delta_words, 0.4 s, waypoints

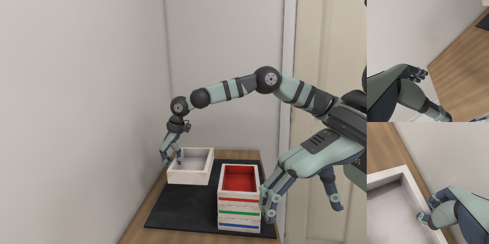R -50 363 790, 34 94 1, -94 34 -3, 10, tips 14 29 104, 17 52 105, 3 50 105, -11 45 101. L 153 217 304, 0 100 0, 100 0 -3, 81, tips 13 10 103, 18 -89 104, 3 -89 105, -11 -90 102. Base. Camera 547, -2 26 96, 100 7 0

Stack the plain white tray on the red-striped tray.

R right 85 up 21 near 25 cw 2 tipright 1 close 10t500519493i500489496m500493497r500499499 L right 2 near 1 tipaway 0 B500500500
